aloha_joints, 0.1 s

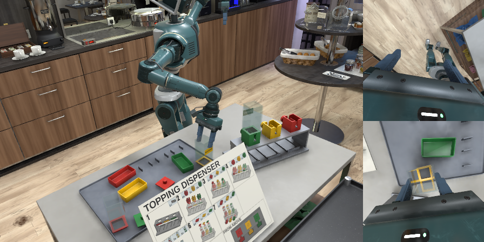R joints 79 100 -94 93 -103 84 123, 262 -641 119, -18 -23 -96, -79 61 0, 56. L joints 157 64 -117 116 -50 110 -128, 300 291 430, 0 0 -100, 0 -100 0, 110. Torso joints 494. Base. Camera 387 -1670 831, -18 85 -50, 98 17 -6
[2.743, 1.123, -2.037, 2.021, -0.871, 1.915, -2.235, 1.00, 1.376, 1.751, -1.636, 1.629, -1.800, 1.469, 2.148, 0.51, 0.494, 0.000, 0.000, 0.000]

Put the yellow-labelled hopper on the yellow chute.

[2.743, 1.124, -2.037, 2.021, -0.871, 1.915, -2.236, 1.00, 1.392, 1.777, -1.572, 1.697, -1.818, 1.532, 2.078, 0.47, 0.494, 0.000, 0.000, 0.000]
